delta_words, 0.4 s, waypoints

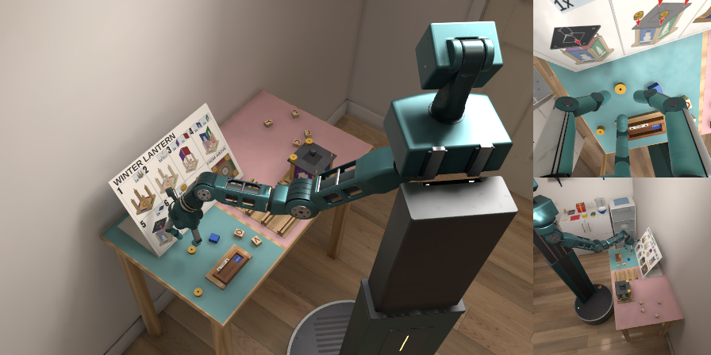R -218 1382 891, 0 100 0, 99 0 10, 40, tips 0 -28 153, 25 14 153, -24 14 152. Base. Camera 1469, 1 78 63, 100 -1 0

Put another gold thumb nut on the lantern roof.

R down 38 near 1 open 1t500500500i500500500m500500500
